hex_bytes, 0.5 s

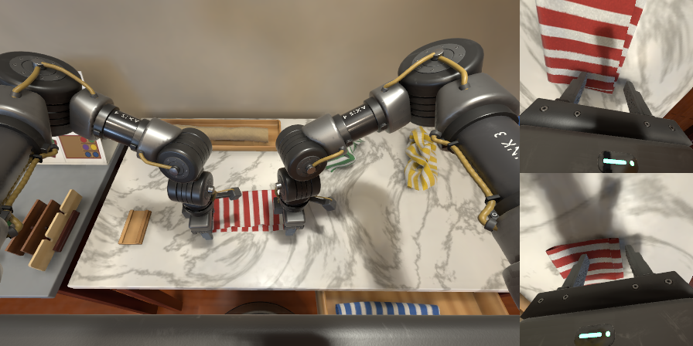R 78 617 282, 0 100 5, 6 6 -100, 65. L -140 618 271, 0 100 5, 5 5 -100, 67. Base. Head 0 54. Camera 1462, 0 81 58, 100 0 0

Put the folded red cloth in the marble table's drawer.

7FD7FF85A80080080067B8017FE8558008008006B3800800800800800
